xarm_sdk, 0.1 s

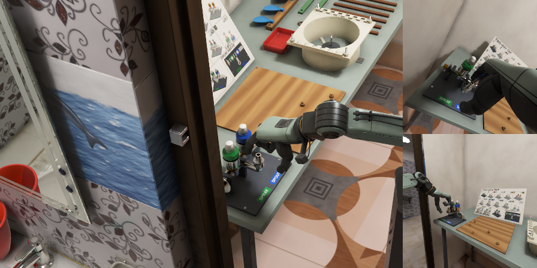R 113 419 101, 9 17 -98, 45 87 19, 47, tips 20 18 149, 20 116 150, 8 53 89, -13 48 80. Camera -1084 283 1347, 71 18 -68, 15 -98 -10
arm.set_servo_cartesian([112.7, 419.4, 101.4, 168.9, 0.2, 152.5])
arm.set_gripper_position(348)
arm.move_thumb(19.7, 18.0, 148.6)
arm.move_index(19.7, 115.8, 149.9)
arm.move_middle(8.1, 52.7, 89.4)
arm.move_ring(-13.5, 48.1, 79.8)

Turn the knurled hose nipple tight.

arm.set_servo_cartesian([113.9, 421.8, 104.3, 169.9, 0.2, 152.5])
arm.set_gripper_position(294)
arm.move_thumb(19.8, 26.0, 148.6)
arm.move_index(19.7, 115.7, 149.9)
arm.move_middle(8.1, 52.8, 89.5)
arm.move_ring(-13.5, 48.1, 79.9)
